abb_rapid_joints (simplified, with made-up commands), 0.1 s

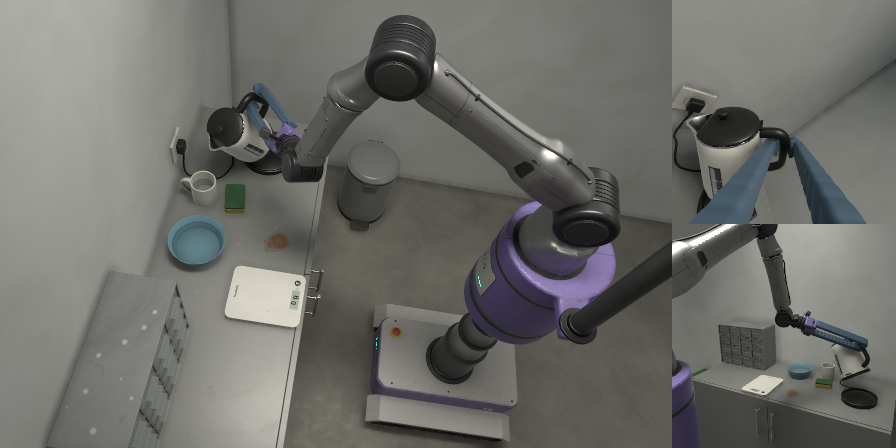R joints 7 57 108 62 -60 -59, 867 -415 288, 44 -82 -37, -51 -56 65, 22. Torso joints 349. Camera 650 759 1549, -5 -52 -85, -99 -11 13
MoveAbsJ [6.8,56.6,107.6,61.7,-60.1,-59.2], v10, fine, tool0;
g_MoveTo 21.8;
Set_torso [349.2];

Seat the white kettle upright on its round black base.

MoveAbsJ [10.2,54.3,110.5,59.2,-55.6,-50.8], v300, fine, tool0;
g_MoveTo 0.0;
